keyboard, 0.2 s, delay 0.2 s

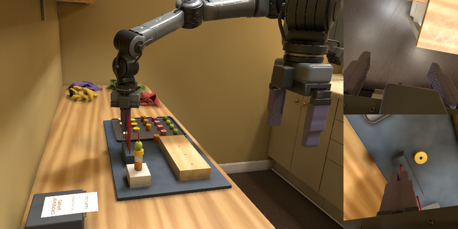R -145 358 990, 0 100 0, 100 0 0, 3. L 226 178 514, 0 100 0, -27 0 96, 94. Base. Camera 471, 1 30 95, 100 -4 0

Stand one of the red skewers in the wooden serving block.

R> r20 x3
